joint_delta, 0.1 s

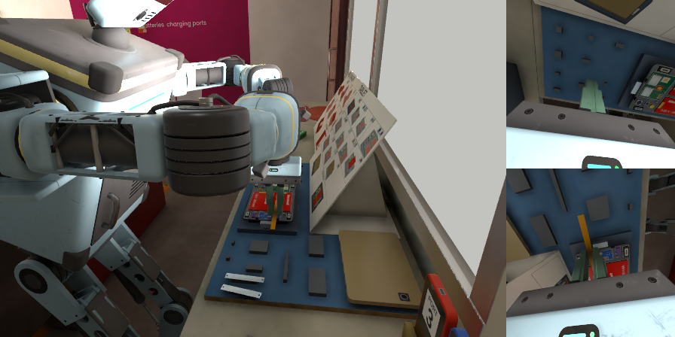R joints 116 17 -100 104 -89 81 -3, 428 -18 77, 0 0 -100, -100 0 0, 9. L joints 110 66 -93 123 -95 86 -123, 408 301 76, 0 0 -100, 0 -100 0, 0. Torso joints 436. Base. Camera 491 -656 460, -16 90 -40, 99 15 -4

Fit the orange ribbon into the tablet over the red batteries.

R497410506452505501541499 L501501501501501501500500 B500500500
